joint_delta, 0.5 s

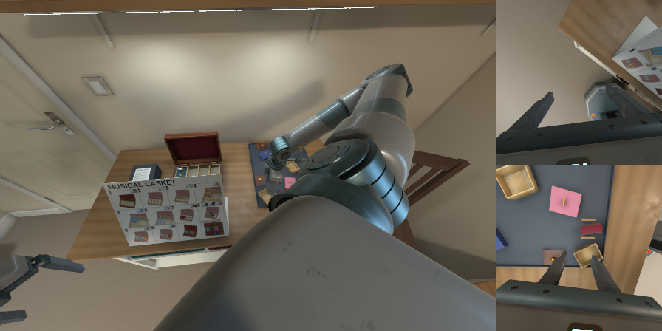R joints 38 88 -87 133 -129 53 17, 290 -441 76, 5 6 -100, -63 77 2, 58. L joints 114 -23 147 115 85 40 103, 529 288 190, 0 0 -100, 0 -100 0, 128. Torso joints 852. Base. Head -50 52. Camera 103 -61 770, 39 -47 -79, -77 -64 0

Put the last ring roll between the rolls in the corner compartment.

R432560448505408392370500 L499500500498499500502500 B500500500
